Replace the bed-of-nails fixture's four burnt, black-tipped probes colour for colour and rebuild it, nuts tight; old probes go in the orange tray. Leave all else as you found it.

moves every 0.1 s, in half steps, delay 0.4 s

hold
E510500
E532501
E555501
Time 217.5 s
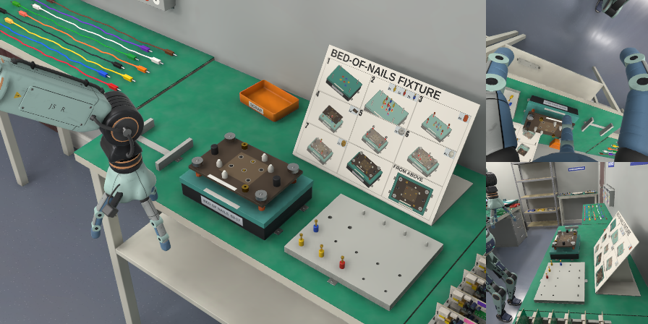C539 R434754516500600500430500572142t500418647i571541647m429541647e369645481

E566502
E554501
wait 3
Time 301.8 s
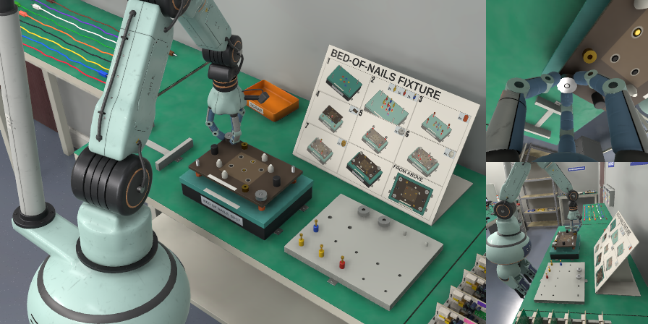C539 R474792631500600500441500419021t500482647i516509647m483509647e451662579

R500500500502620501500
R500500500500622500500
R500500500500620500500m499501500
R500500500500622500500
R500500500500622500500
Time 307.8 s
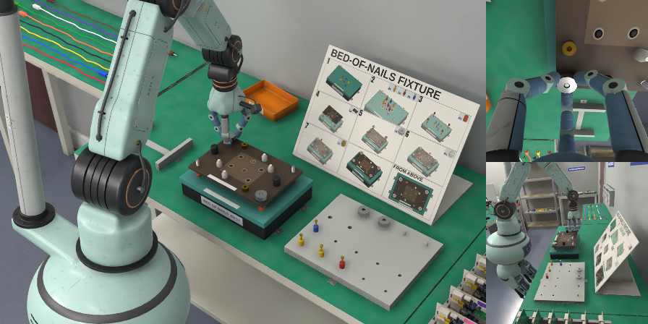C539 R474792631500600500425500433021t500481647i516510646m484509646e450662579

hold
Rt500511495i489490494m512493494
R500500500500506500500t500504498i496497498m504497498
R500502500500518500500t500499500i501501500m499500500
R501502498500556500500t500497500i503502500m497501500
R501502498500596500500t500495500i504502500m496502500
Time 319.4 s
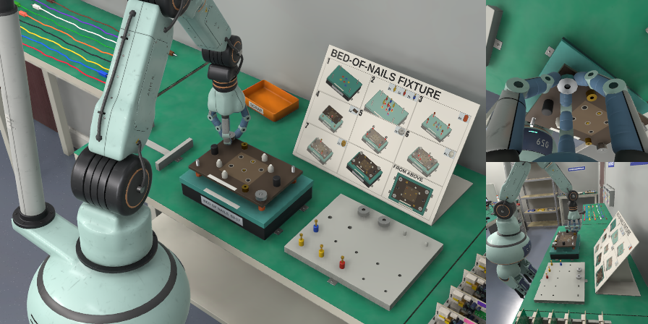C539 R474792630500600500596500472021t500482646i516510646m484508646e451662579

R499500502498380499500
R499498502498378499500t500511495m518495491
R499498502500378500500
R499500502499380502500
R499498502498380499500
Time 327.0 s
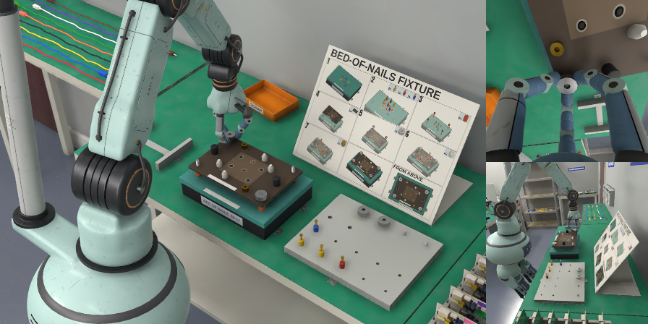C539 R474791631500600500408500460022t500481647i517509647m484509646e450662579

hold
hold
hold
R500494500
R500486500
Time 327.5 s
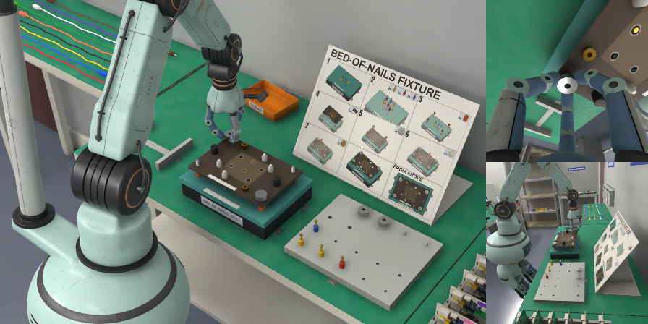C539 R474790631500600500441500419022t500481647i518509647m484510646e450662578

R500478500t500506497i490496496m508496497
R502474497
R513470490500508500500
R530470478500520500500
R556476460499538502500
R581488444499554502500
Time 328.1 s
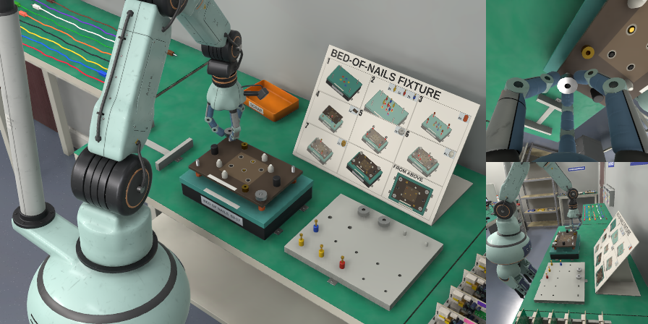C539 R474787631500600500441500419022t500481646i517509647m484510646e449660576

R597494433500570500500
R602498427498584499500
R602500427498594499500
R603502428498600499500
R602502430498602499500
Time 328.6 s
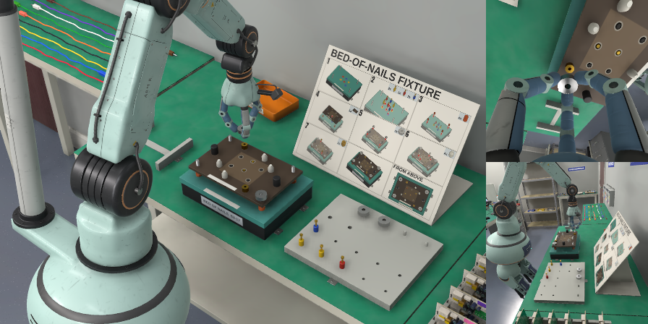C539 R488781621499600500418500443022t500481646i517510647m484510647e454658569

R598504432498602499500
R595510432498602499500
R594514434498602499500
R594520434500604497500
R597526433500604497500
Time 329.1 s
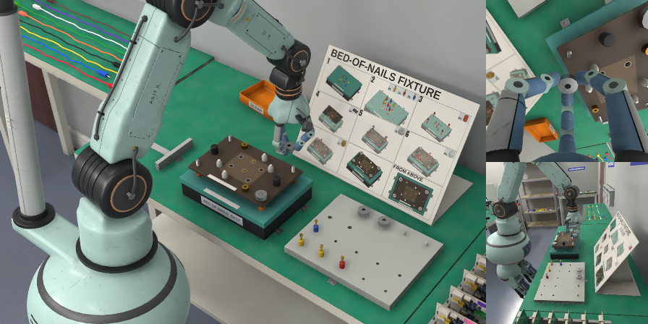C539 R516782601499600500405499530022t500481646i517510647m484510647e466661563

R597532433498600499500
R598534432498602499500
R599536430500596497500
R597538431500588497500
R590542436500576500500
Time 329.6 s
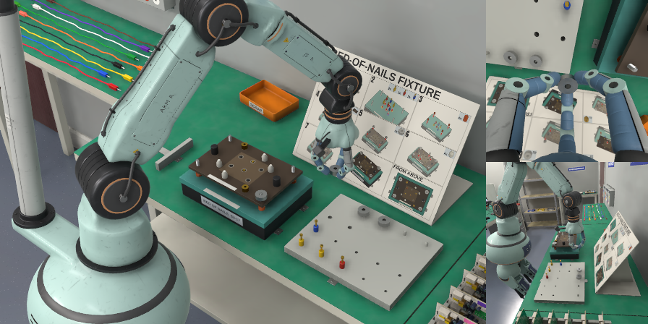C539 R542787583499600500470500595022t500481646i517510647m484510647e482670558

R581544444501562498500i490494495m509497496
R558546461500544497500
R531544479500528497500
R512538491498514499500
R504530498
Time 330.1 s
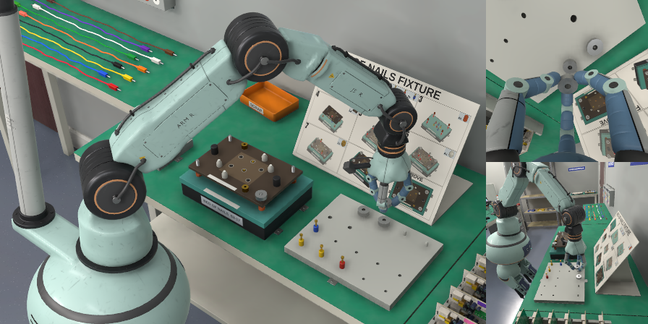C539 R568797565499600500549500587022t500481646i517510647m484510647e499687550

R500524500
R499520502
R499514502501500498500
R499508502
R500504500
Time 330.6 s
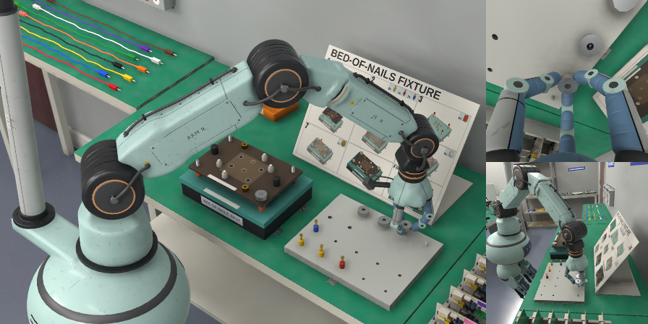C539 R574808560499600500564501576022t500481646i517510647m484510647e504695549

hold
hold
hold
Rt500503499i495497498m504498499
R500500500500502500500t500501500i499500500m501500500
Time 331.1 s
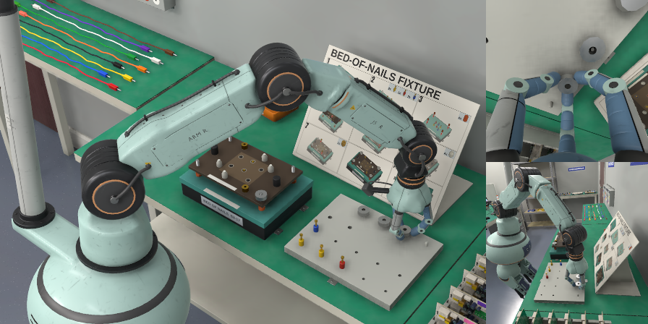C539 R574811561500600500564500576022t500481646i517510647m484510647e505696549

Rt500498500i502501500m498501500
R500498500500502500500t500496500i503502500m497502500
R500488500t500493499i506503499m493504499
R497476500500504500500t500494500
R492462501500514500500i503502500m496502500
R479450504500530500500
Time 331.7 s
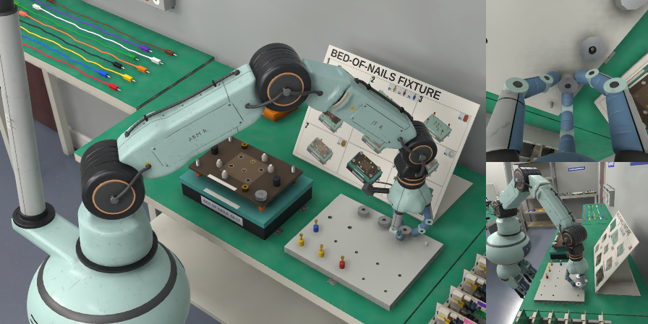C539 R574810561500600500566500576028t500478646i520511647m482511647e505696549

R453444509500558500500
R425446515500580500500i499500500
R411458517502594501500
R407468516502604501500
R409474516500608503500
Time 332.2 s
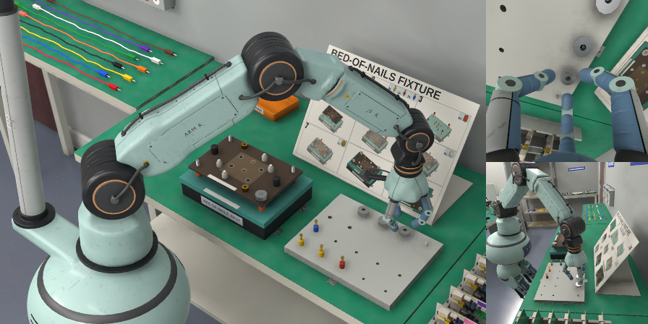C539 R567798562501600500586499551038t500473646i524513647m477514647e499686550

R415476515500606503500
R419478516502606501500
R421478515500608500500
R419478513500608503500
R418480515500608503500
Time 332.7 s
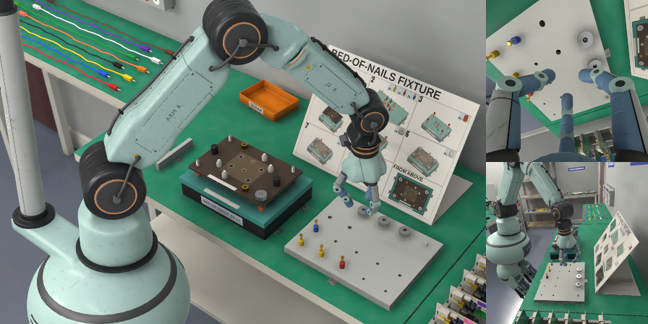C539 R543790566501600500591500459037t500473646i523513647m477514647e483668552

R419480516502606501500
R417480516500606500500
R408480518500606500500
R405484518502604501500
R405492518502596501500
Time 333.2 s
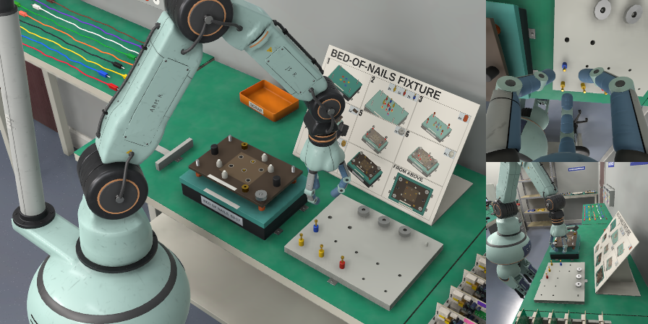C539 R521784570501600500514500401037t500473646i523513647m477514647e467657552

R411502517500582503500
R435520513500562503500
R461534508500542503500
R485538503502520501500
R497534500500506500500
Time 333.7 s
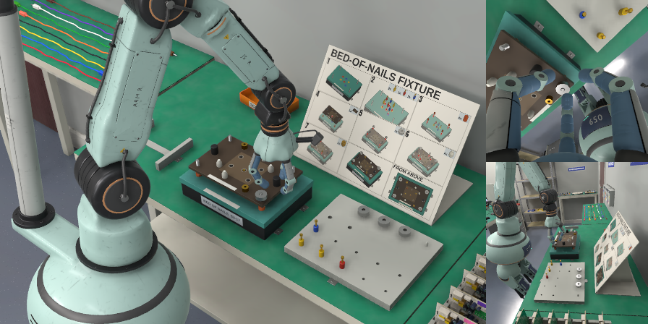C539 R498782574501600500439500420037t500473646i523513647m477514647e451650550

R500524500
R500516500500500500500
R500508500
hold
hold
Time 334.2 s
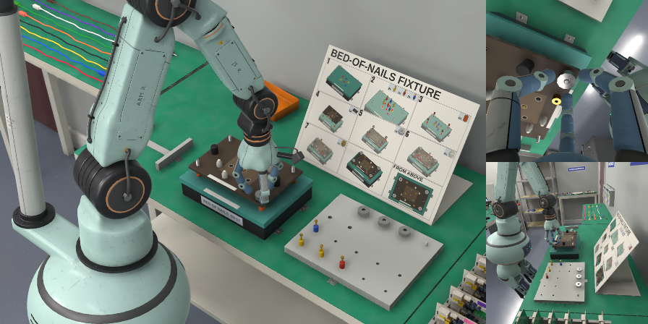C539 R493791575500600500425500434037t500473646i523513647m477514647e455652554

Rt500504500i495497500m505497500
R500500500500498500500
Rt500504500i495497500m505497500
R500500500500498500500t500504501i495497500m505497500
R500500500500496500500t500504501i495497500m505497500
R500500500500488500500t500505500i499499500m505497500
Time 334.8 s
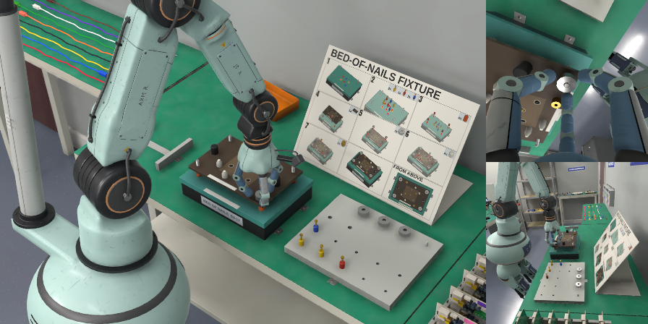C539 R493792575500600500425500434031t500476646i520512647m480512647e456653554

R500502500500448500500t500503498i496497498m503498498
R500502500500404500500t500508496i490494495m509495495
R500500500500384500500t500511495i486491492m514493492
R500500500500380500500t500511495i485490491m516494492
R500500500500380500500t500512494i484489490m518494491
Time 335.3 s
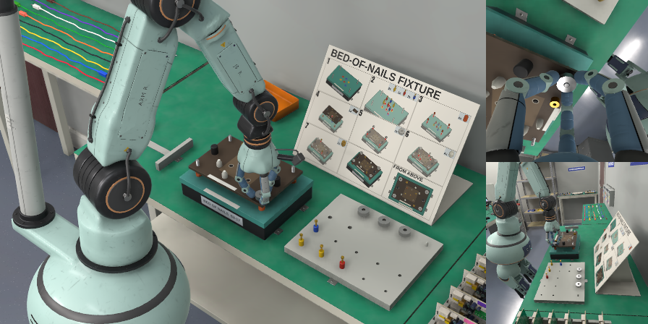C539 R493792575500600500447500415023t500480647i517510647m483508647e456653554

R500498500500380500500i483489490
R500498500500380500500m518494491
R500498500500380500500i484488491
R500498500500380500500
R500498500500378500500m519495491
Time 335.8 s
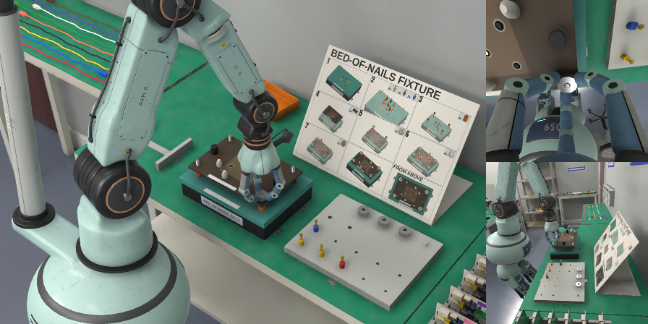C539 R493792575500600500552500415021t500481646i516510647m484508646e456653554

R500498500500378500500
R502498501500378500500
R502498501498382499500
R499498502498380499500t500511495i483488490
R499498502499378502500
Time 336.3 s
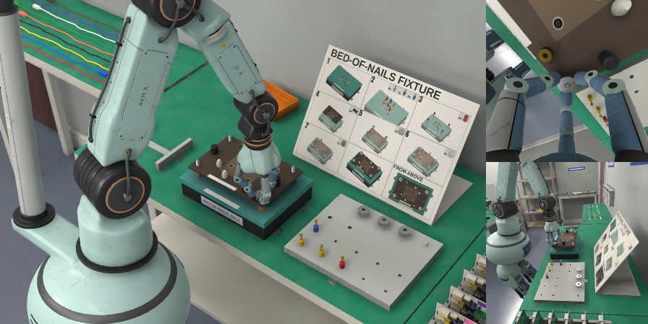C539 R493792575500600501600500499021t500482646i516510647m484508646e456653554

R499500502499378502500
R499500502500382500500m519496490
R497498500500380500500
R497498500500380500500
R497498500498380499500
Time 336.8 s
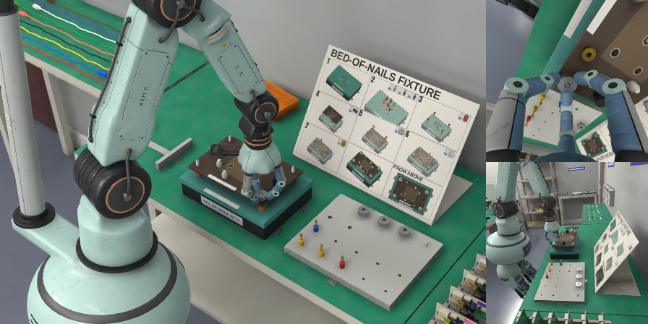C539 R493792575500600500534500594021t500481646i516510647m484508646e456653554

R498498499498380499500
R498500499499378502500
R498500499499378502500
R498498499500380500500
R498498499500380500500
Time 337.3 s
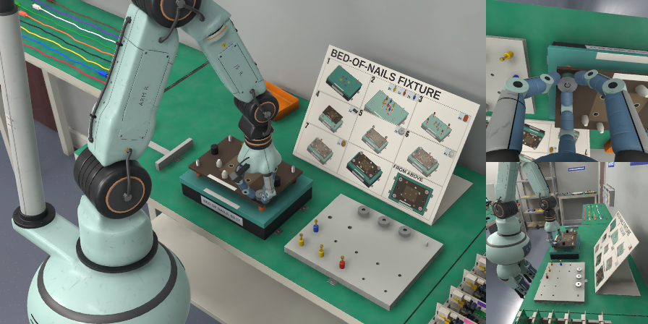C539 R493792576500600500430500572021t500481646i516510647m485509646e456653554

R498498499500388500500m519496491
R498498499500430500500
R500500497500474500500
hold
hold
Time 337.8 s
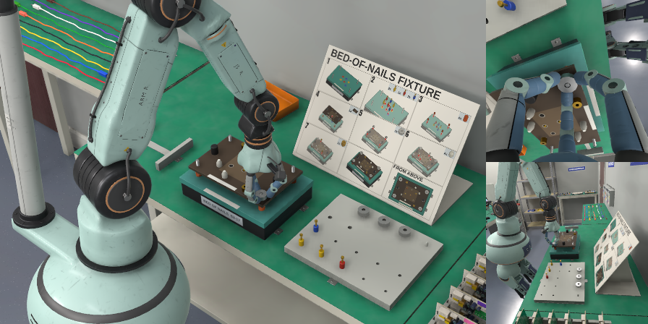C539 R493792576500600500402500481021t500481646i516510647m485509646e456653554

R500500497500506500500t500508497i487491493m514496494
R500500497500518500500t500503499i495497498m505499498
R500502497500558500500t500499500i501501500m499500500
R500502497500600500500t500497500i503502500m497502500
R498502499500620500500t500496500i503502500m497502500
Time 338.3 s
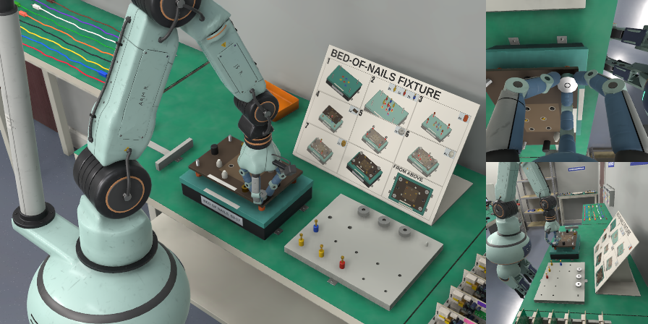C539 R493792576500600500404500471021t500481646i516509647m485509646e456653554

R500500500500622500500
R500500500500620500500t500499500
R500500500500622500500
R500500500500622500500i501501500m499501500
R500500500500620500500m498501500
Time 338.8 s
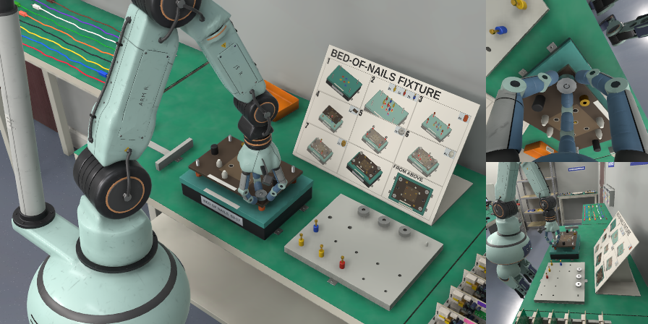C539 R493792575500600500415500552029t500477646i520511647m481511647e456653554

R500500500500620500500t500499500
R500500500500622500500
R500500500502620501500
R500500500502620501500
R500500500500620500500
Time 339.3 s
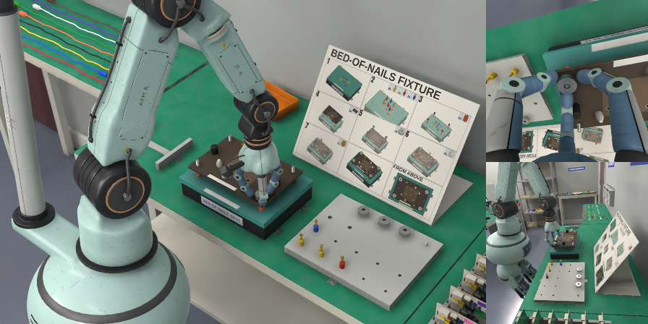C539 R493792575500600500510500599031t500477646i521512647m479512647e456653554

R500500500500620500500
R500500500500620500500
R500500500500622500500
R500500500500620500500
R500500500501622498500
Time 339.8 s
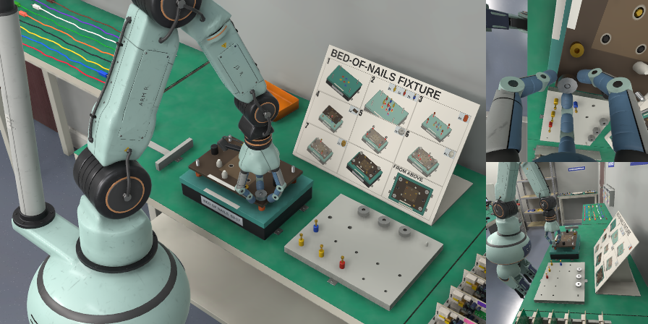C539 R493792575499600500597500523032t500476646i521512647m479512647e456653554

R500500500501620498500
R500500500500622500500
R500500500500622500500
R500500500500620500500
R500500500500620500500
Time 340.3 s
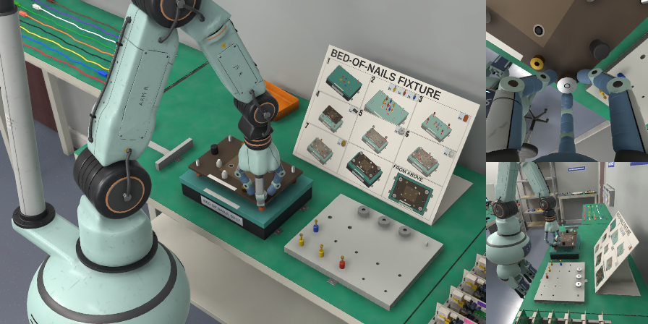C539 R493792575500600500571500430032t500476646i521512647m479512647e456653554

R500500500500622500500
R500500500500622500500
R500500500500614500500
R500500500500570500500
R500500500500524500500
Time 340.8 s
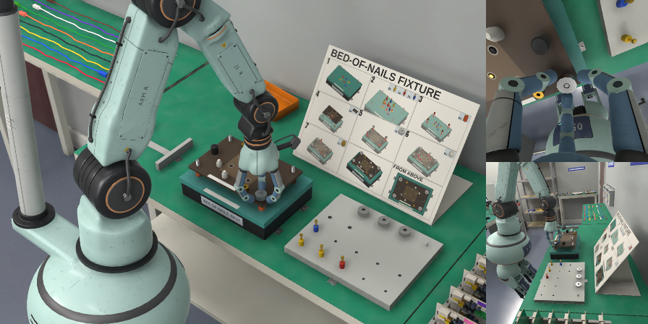C539 R493792575500600500468500405032t500476646i521512647m479512647e456653554

hold
hold
Rt500505500i495497499m504497500
R500500500500498500500
R499500502500496500500i495497500m505497500
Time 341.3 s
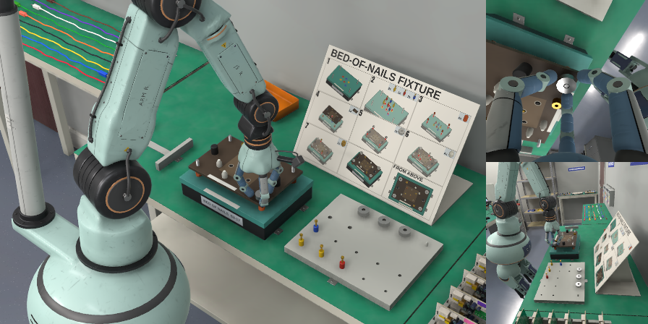C539 R493792575500600500423500436032t500476646i521512647m479512647e456653554

R499500502500486500500t500499500i496497500m505497500
R500500500500446500500t500499500i501500500m505497500
R500500500500404500500t500504499i496497498m504498498
R500500500500384500500t500510496i489494494m510495494
R502500501500380500500t500514494i483490491m517493490
R503500500500378500500i483489490m517492490
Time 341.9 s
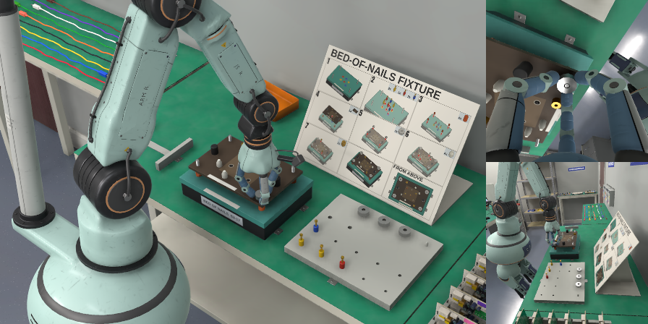C539 R493792575500600500430500428024t500478647i517510647m483509647e456653554

R501498498500380500500m517493491
R500498500500378500500m518494491
R502498501500380500500m518495491
R502498501500380500500
R502498501500380500500
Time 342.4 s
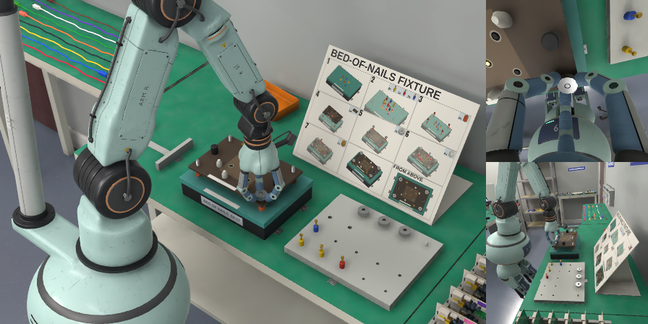C539 R493792575500600500530500405020t500482646i515511646m483506646e456653554

R502498501500380500500
R500498500500380500500
R500498500500380500500
R499498502500378500500
R499498502500378500500
